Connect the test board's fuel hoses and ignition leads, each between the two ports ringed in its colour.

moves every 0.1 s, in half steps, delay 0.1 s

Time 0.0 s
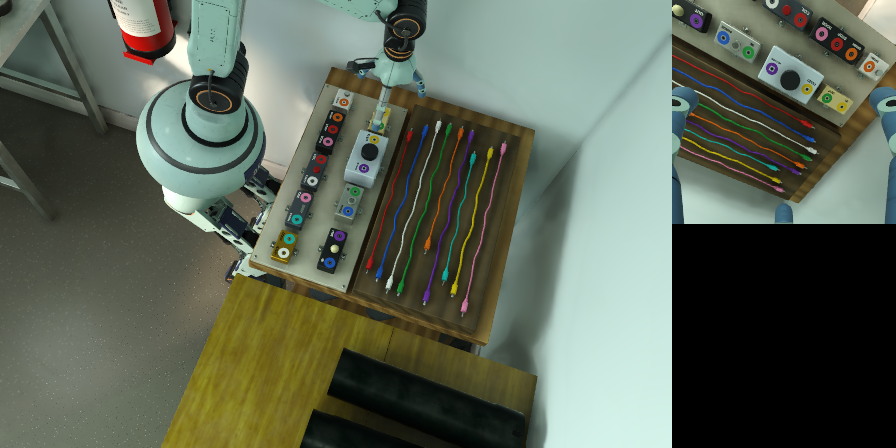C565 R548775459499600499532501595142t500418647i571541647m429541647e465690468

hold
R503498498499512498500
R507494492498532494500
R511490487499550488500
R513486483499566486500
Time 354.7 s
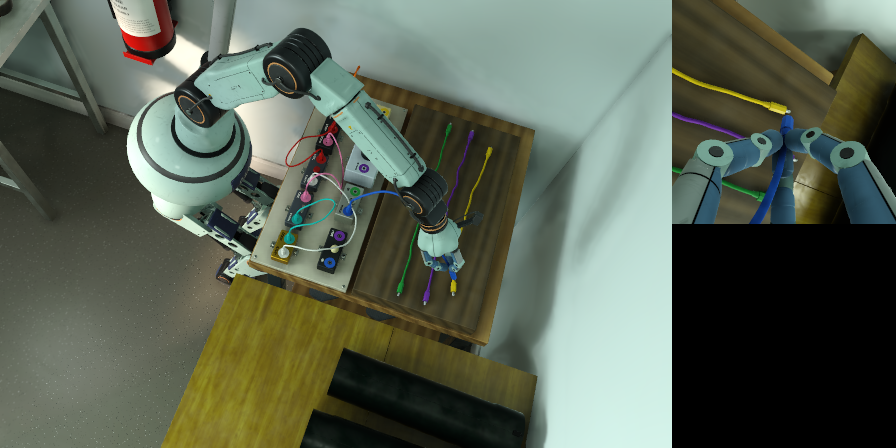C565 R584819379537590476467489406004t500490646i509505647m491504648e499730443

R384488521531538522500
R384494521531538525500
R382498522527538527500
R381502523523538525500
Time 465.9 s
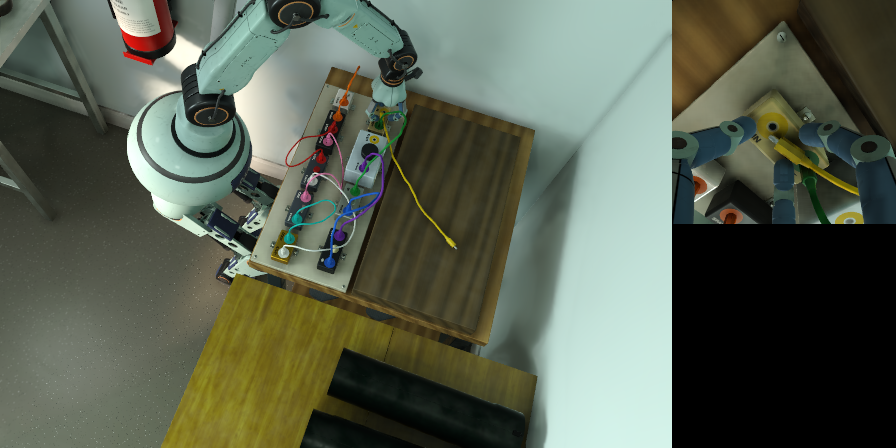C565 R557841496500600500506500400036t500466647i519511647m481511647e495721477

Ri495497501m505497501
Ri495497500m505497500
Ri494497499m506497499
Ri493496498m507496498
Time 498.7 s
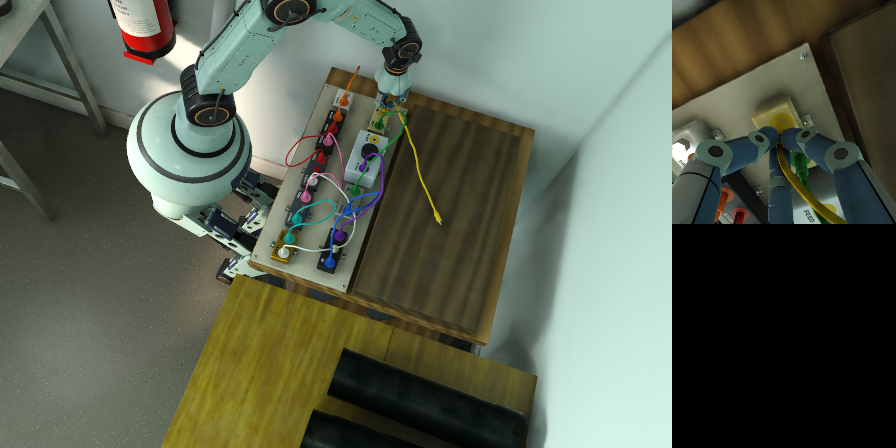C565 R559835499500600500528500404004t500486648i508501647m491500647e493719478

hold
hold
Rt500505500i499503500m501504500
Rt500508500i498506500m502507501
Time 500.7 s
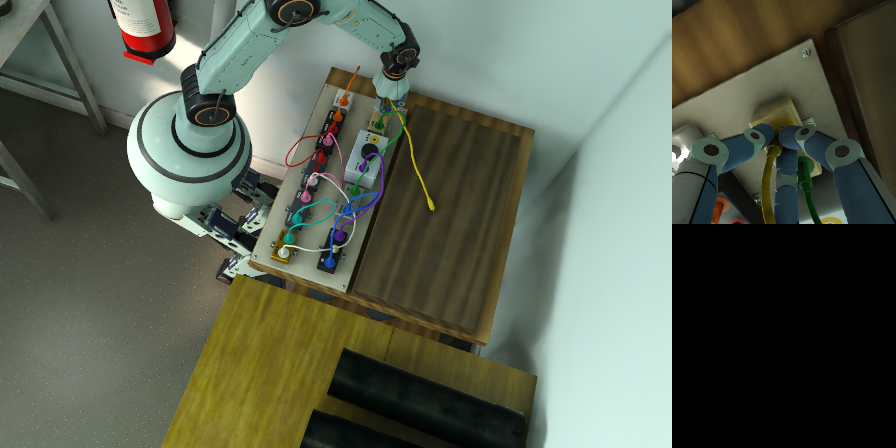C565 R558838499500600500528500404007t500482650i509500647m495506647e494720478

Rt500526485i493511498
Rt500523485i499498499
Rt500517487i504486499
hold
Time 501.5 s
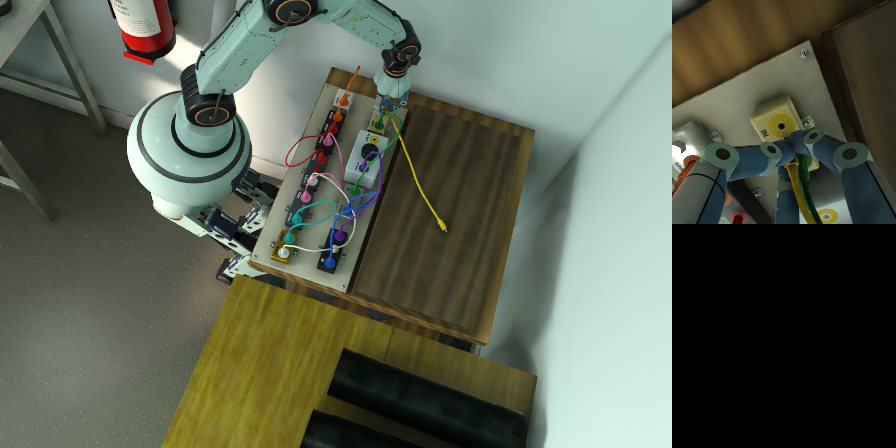C565 R559836499500600500528500404006t500499641i509507647m484512652e493720478

Rt500476507i496499500m508493496
Rt500503500i493499499m504496498
Rt500518495i497499499
Rt500521493i499500499
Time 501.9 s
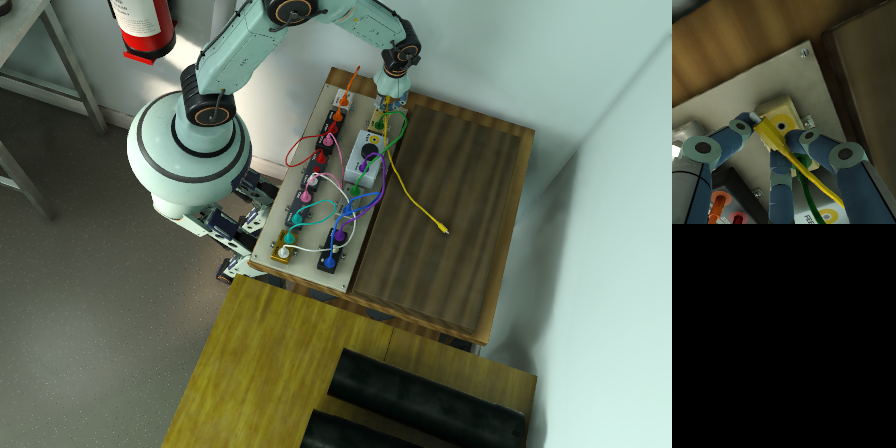C565 R558836499500600500528500404015t500467654i507504647m494500647e493720478

Rt500513495i501500500
Rt500507497
hold
Rm501499499
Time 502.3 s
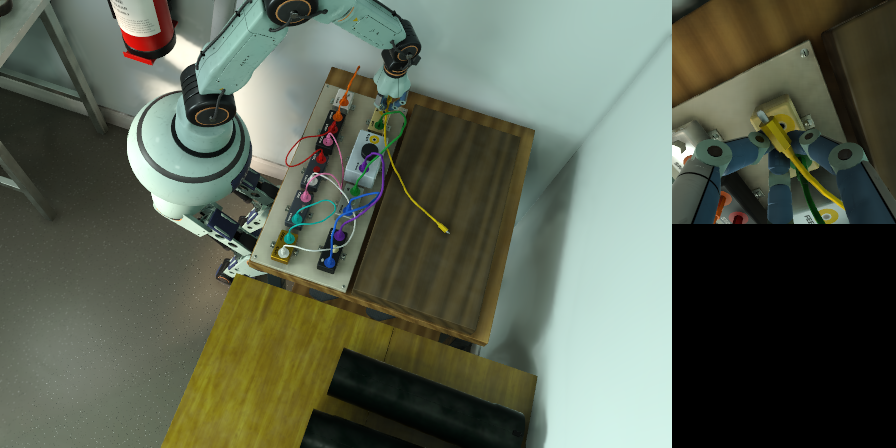C565 R558836499500600500528500404003t500487648i507505647m493499647e493720478

hold
hold
R516496501500506500500
R533492501500514500500
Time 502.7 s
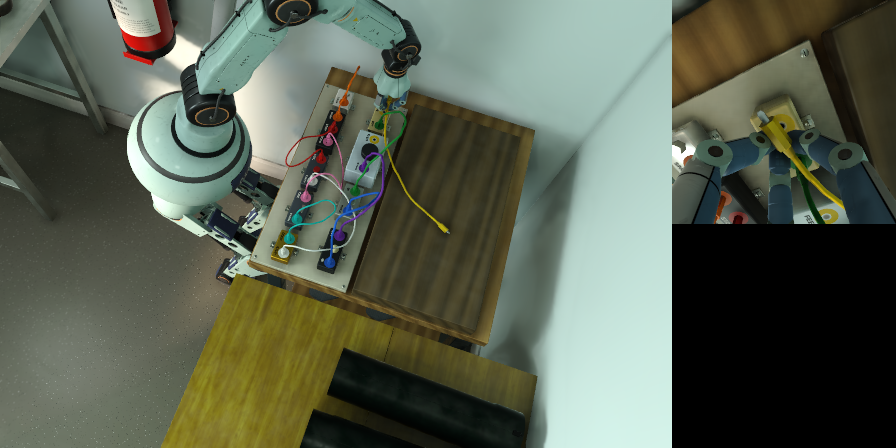C565 R558836499500600500528500404002t500488648i507504647m493500647e493720478

R549492499500520500500
R558494495500520500500
R561496488500516500500
R557498480500510500500
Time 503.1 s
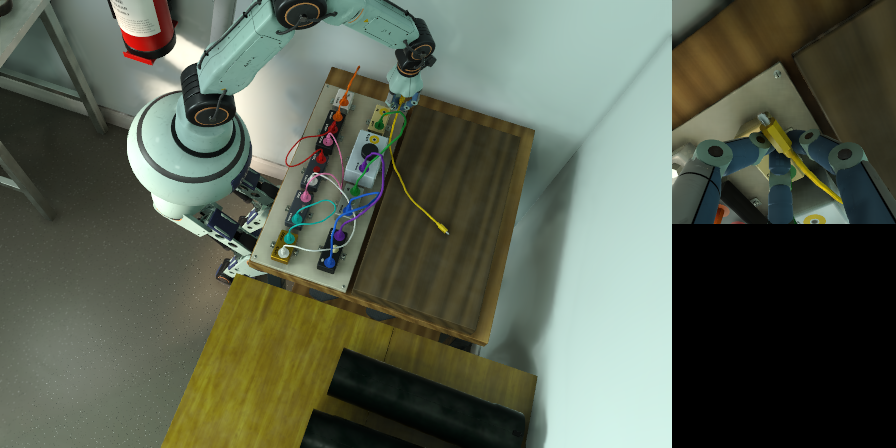C565 R568835498500600500516500401002t500488648i507504647m493500647e499723479

R557500476
R556502471500502500500
R550508463
R541512455499502498500
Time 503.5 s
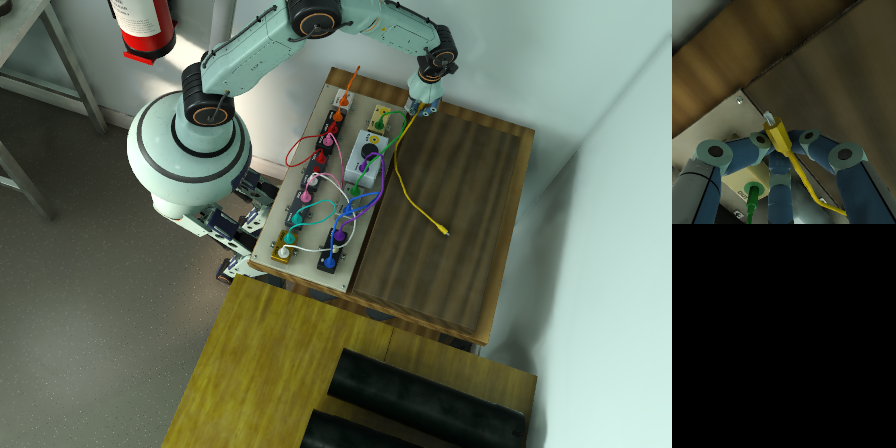C565 R581835494499600500511500401002t500488648i507504647m493500647e507729478

R533514451
R528516450i499499498
R522516456
R516516464i498498497
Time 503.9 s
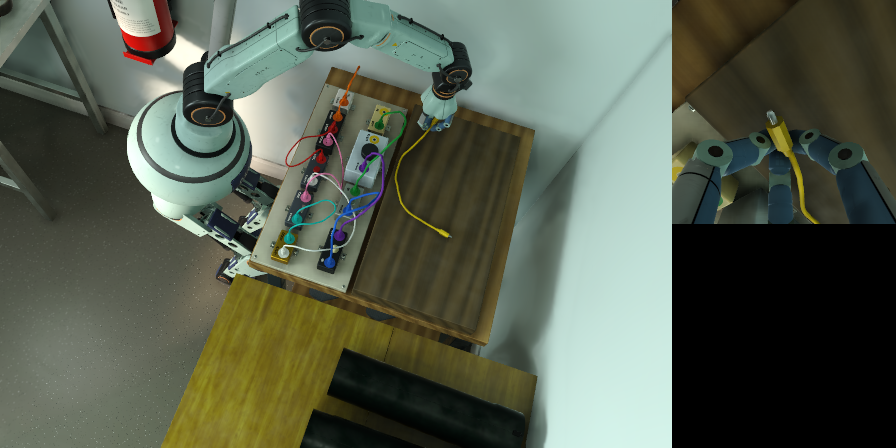C565 R589838483499600500510500401002t500488648i507504647m493500647e512734475

R509514476i499499499
R505512484i500500501
R503508490
R501506494
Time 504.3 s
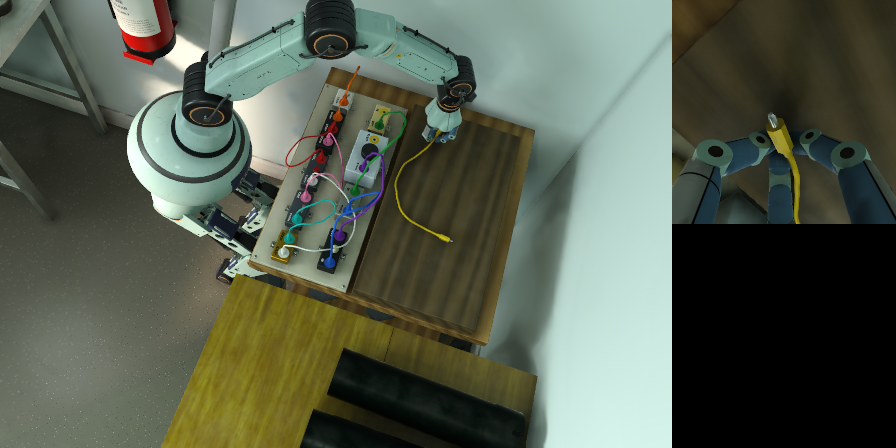C565 R591841477500600500510500401002t500488648i508504646m493499647e515737473

Ri498499500
Ri497499499
Ri496498498
hold
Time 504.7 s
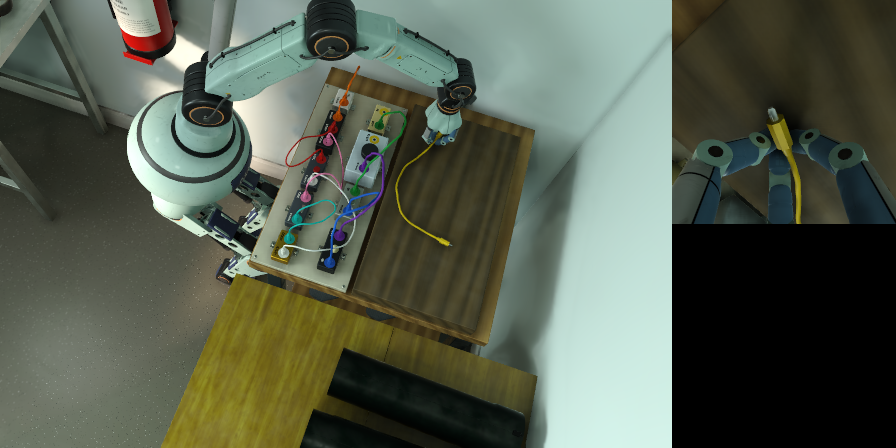C565 R591842477500600500510500401002t500488648i507504647m493500647e515737473

Ri499499499
hold
Ri501500500
hold
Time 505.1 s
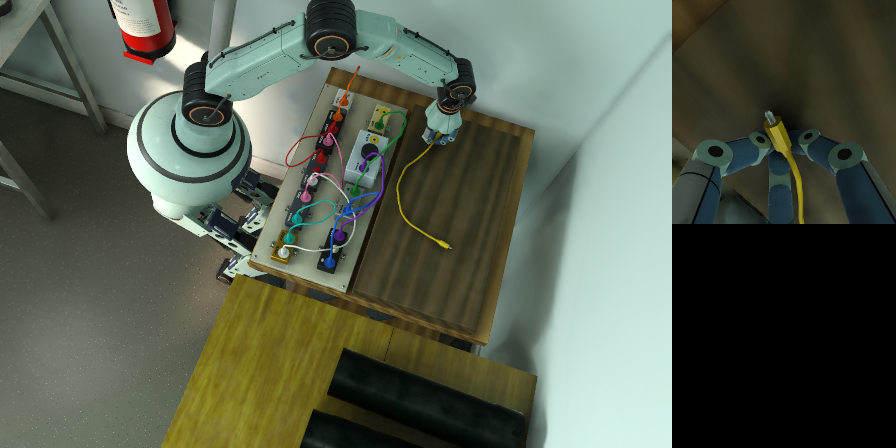C565 R591842477500600500510500401002t500488648i507504647m493499647e515737473

hold
Ri499500499
Ri498499499
Ri497499499
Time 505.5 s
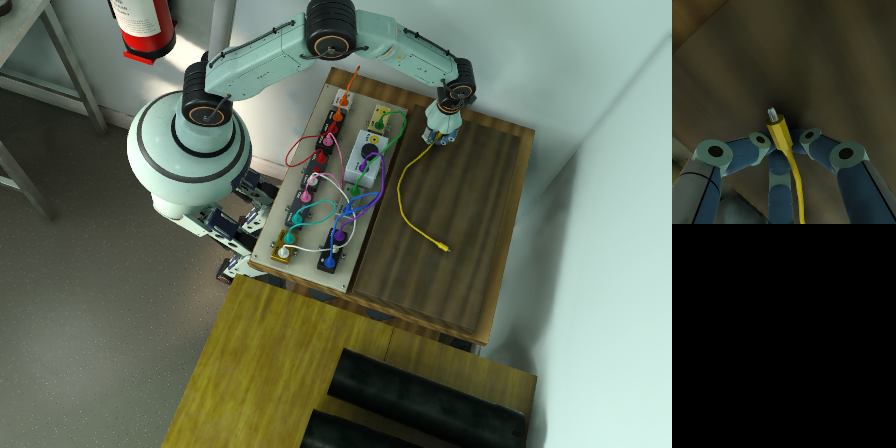C565 R591842477500600500510500401003t500488648i508504647m493500647e515737473

hold
Ri499499499
hold
hold
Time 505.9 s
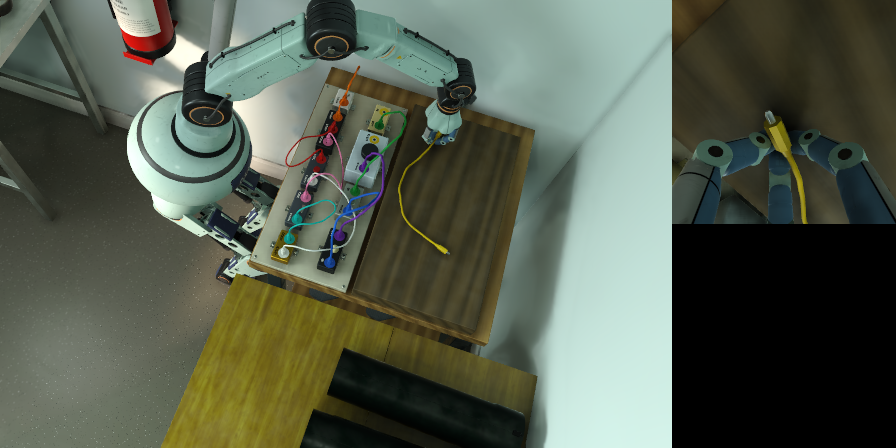C565 R591842477500600500510500401002t500488648i507504647m493500647e515737473

Ri499500500
Ri499500500
Ri499500500
hold
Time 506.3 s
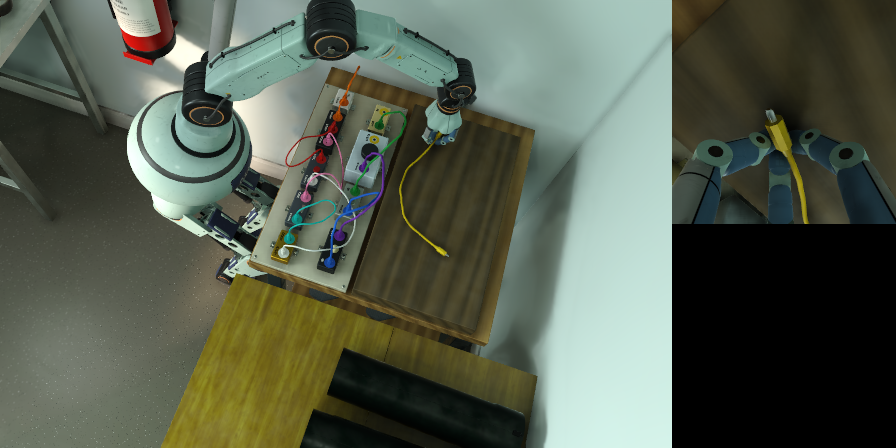C565 R591842477500600500510500401002t500488648i507504647m493500647e515737473

hold
hold
hold
hold
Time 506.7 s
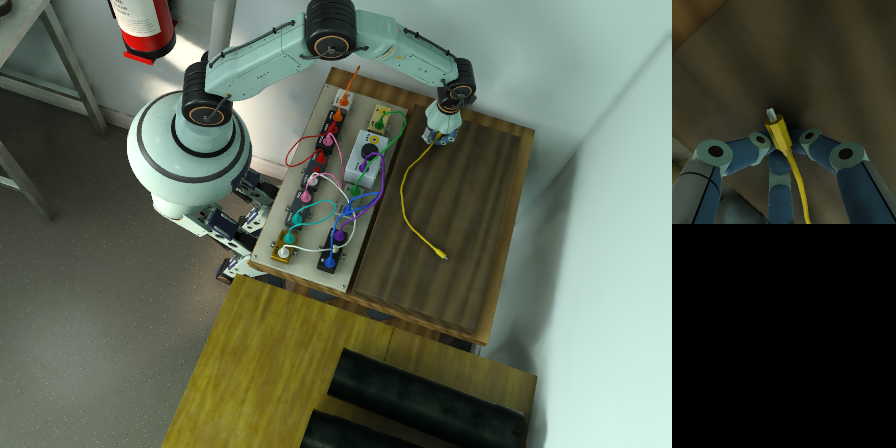C565 R591842477500600500510500401002t500488648i507504647m493500647e515737473

hold
hold
hold
hold
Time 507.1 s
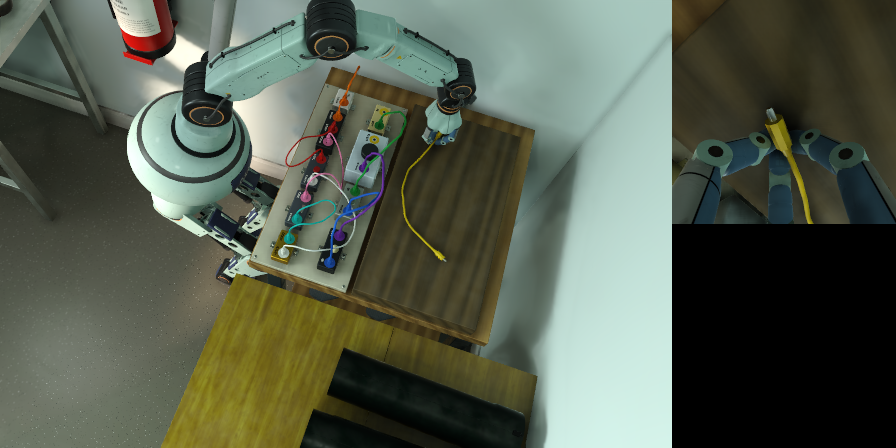C565 R591842477500600500510500401002t500488648i507504647m493500647e515737473

hold
hold
hold
R499500508500502500500
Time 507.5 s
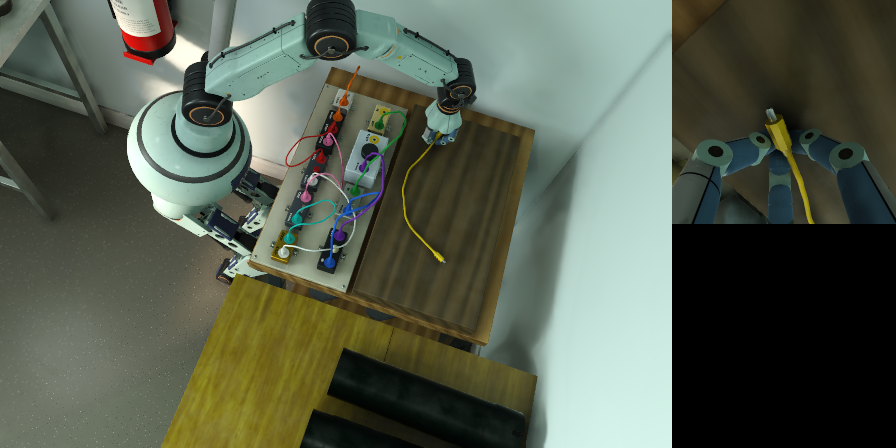C565 R591842477500600500510500401002t500488648i507504647m493500647e515737473

R496498518
R496498528500502500500
R495498534500504500500
R494500536500504500500
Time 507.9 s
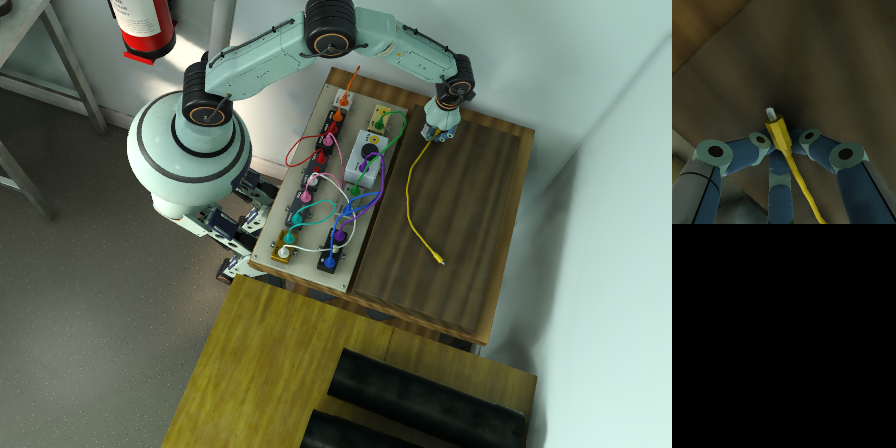C565 R591841480500600500509500400002t500488648i507504647m493500647e515737474

R493500538502504499500
R494500536502504499500
R494500536500504500500
R495502531501504502500
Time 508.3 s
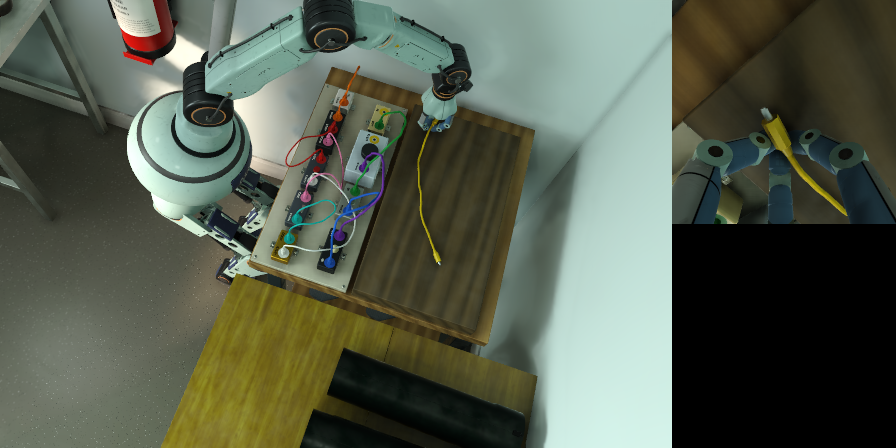C565 R589841488500600500506500400002t500488648i507504647m493500647e514736477

R495502521501504502500
R498500511
R499500506
hold
